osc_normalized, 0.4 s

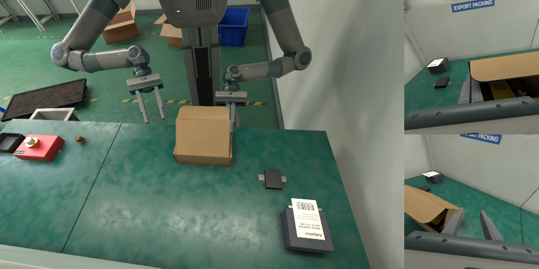R 548 -158 998, 83 25 -49, 31 -95 4, 51. L 565 128 923, 95 -9 -31, -9 -100 0, 2. Base. Camera 1003 77 1521, -58 -8 -81, -2 100 -8

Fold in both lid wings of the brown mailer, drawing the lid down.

[0.089, 0.336, 0.263, -0.070, 0.261, 0.560, -0.01, 0.000, 0.000, 0.000, 0.000, 0.000, 0.000, 1.00, 0.000, 0.000, 0.000]
